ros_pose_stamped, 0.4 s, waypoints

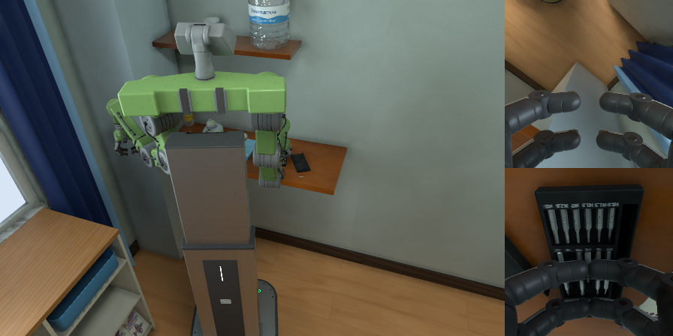R 512 -262 936, 34 -4 -94, 12 99 0, 0, tips 18 -7 130, 18 7 131, -18 6 130, -18 -6 130. L 368 484 1070, 1 0 -100, -34 94 0, 14, tips 18 15 131, 18 -14 130, -18 -14 130, -18 15 130. Base. Camera -1094 -211 2093, 79 5 -61, 3 -100 -4
right_pose: {position: {x: 0.5118, y: -0.2622, z: 0.9364}, orientation: {x: 0.057, y: 0.984, z: -0.009, w: 0.171}}
right_gripper: {position: 0.0000}
right_thumb: {thumb_x: 0.0184, thumb_y: -0.0071, thumb_z: 0.1303}
right_index: {index_x: 0.0184, index_y: 0.0072, index_z: 0.1305}
right_middle: {middle_x: -0.0184, middle_y: 0.0061, middle_z: 0.1304}
right_ring: {ring_x: -0.0184, ring_y: -0.0063, ring_z: 0.1304}
left_pose: {position: {x: 0.3676, y: 0.4842, z: 1.0696}, orientation: {x: -0.172, y: 0.985, z: -0.001, w: 0.004}}
left_gripper: {position: 0.0139}
left_thumb: {thumb_x: 0.0184, thumb_y: 0.0154, thumb_z: 0.1307}
left_index: {index_x: 0.0184, index_y: -0.0145, index_z: 0.1302}
left_middle: {middle_x: -0.0184, middle_y: -0.0145, middle_z: 0.1302}
left_ring: {ring_x: -0.0184, ring_y: 0.0145, ring_z: 0.1302}
base: {forward: 0.0000, left: 0.0000, turn_left: 0.000}

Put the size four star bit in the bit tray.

right_pose: {position: {x: 0.5119, y: -0.2621, z: 0.9366}, orientation: {x: 0.057, y: 0.984, z: -0.009, w: 0.171}}
right_gripper: {position: 0.0071}
right_thumb: {thumb_x: 0.0184, thumb_y: -0.0116, thumb_z: 0.1303}
right_index: {index_x: 0.0184, index_y: 0.0119, index_z: 0.1305}
right_middle: {middle_x: -0.0184, middle_y: 0.0121, middle_z: 0.1307}
right_ring: {ring_x: -0.0184, ring_y: -0.0114, ring_z: 0.1306}
left_pose: {position: {x: 0.3678, y: 0.4843, z: 1.0695}, orientation: {x: -0.172, y: 0.985, z: -0.001, w: 0.003}}
left_gripper: {position: 0.0140}
left_thumb: {thumb_x: 0.0184, thumb_y: 0.0157, thumb_z: 0.1300}
left_index: {index_x: 0.0184, index_y: -0.0147, index_z: 0.1303}
left_middle: {middle_x: -0.0184, middle_y: -0.0147, middle_z: 0.1303}
left_ring: {ring_x: -0.0184, ring_y: 0.0148, ring_z: 0.1303}
base: {forward: 0.0001, left: -0.0001, turn_left: 0.000}
